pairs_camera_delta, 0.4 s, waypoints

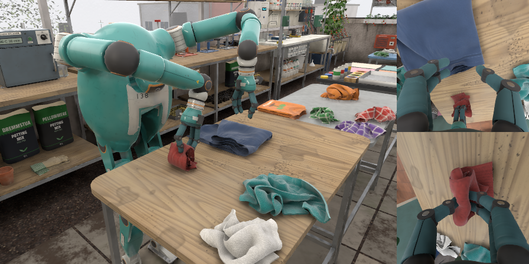R -51 61 988, -26 96 7, 61 11 78, 8, tips 0 -12 144, 12 13 145, -12 13 145. L 179 -78 1102, 2 92 39, 52 33 -79, 49, tips 0 34 146, 12 -33 147, -12 -32 147. Base. Camera 1317, -1 -92 -39

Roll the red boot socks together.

R: position x=+10 y=+1 z=+13 rotation rx=-7.7 ry=-2.5 rz=+6.1 grip=-8 thumb thumb_x=+0 thumb_y=+21 thumb_z=-11 index index_x=+0 index_y=-15 index_z=-6 middle middle_x=+0 middle_y=-15 middle_z=-6 | L: position x=+0 y=+0 z=+0 rotation rx=+0.0 ry=-0.7 rz=-0.2 grip=-1 thumb thumb_x=+0 thumb_y=+0 thumb_z=+0 index index_x=+0 index_y=+0 index_z=+0 middle middle_x=+0 middle_y=+0 middle_z=+0 | base forward=+0 left=+0 turn_left=+0.0
